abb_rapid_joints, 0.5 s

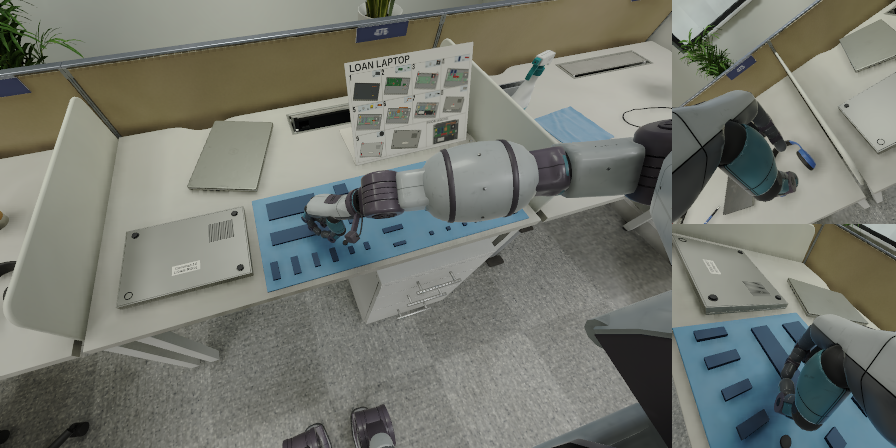R joints 83 56 -96 122 34 -39 50, 549 -88 789, -4 12 -99, 79 61 5, 0, tips 24 48 133, 28 67 135, 9 54 90. L joints 88 114 -75 124 85 -43 15, 461 602 1063, 0 0 -100, -100 -1 0, 20, tips 21 -30 153, 22 -86 154, 9 -54 93. Torso joints 486. Base. Head -17 58. Camera 180 -18 1435, 51 -15 -85, -29 -96 0
T_ROB_R: MoveAbsJ [82.8,56.4,-96.0,121.8,33.9,-38.7,49.8], vmax, fine, tool0;
T_ROB_R: g_MoveTo 0.0;
T_ROB_R: Set_thumb [24.3,47.7,133.2];
T_ROB_R: Set_index [27.8,67.1,135.3];
T_ROB_R: Set_middle [9.0,54.1,89.9];
T_ROB_L: MoveAbsJ [88.5,114.3,-74.9,123.7,84.6,-43.0,15.4], vmax, fine, tool0;
T_ROB_L: g_MoveTo 19.8;
T_ROB_L: Set_thumb [21.4,-30.1,153.1];
T_ROB_L: Set_index [22.4,-86.3,154.4];
T_ROB_L: Set_middle [8.6,-54.3,93.0];
Set_torso [485.6];
Set_base [0.0,0.0,0.0];
Set_head [-16.6,57.8];

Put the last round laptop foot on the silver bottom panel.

T_ROB_R: MoveAbsJ [87.8,57.9,-101.1,120.3,43.6,-32.1,37.0], vmax, fine, tool0;
T_ROB_R: Set_thumb [24.2,43.0,133.0];
T_ROB_R: Set_index [26.7,73.4,135.5];
T_ROB_R: Set_middle [8.9,54.7,92.8];
T_ROB_L: MoveAbsJ [88.5,114.4,-74.9,123.8,84.6,-42.9,15.4], vmax, fine, tool0;
T_ROB_L: g_MoveTo 19.5;
T_ROB_L: Set_thumb [21.8,-30.2,152.8];
T_ROB_L: Set_index [22.2,-86.5,154.4];
T_ROB_L: Set_middle [8.5,-54.4,93.4];
Set_base [-0.1,-0.1,0.0];
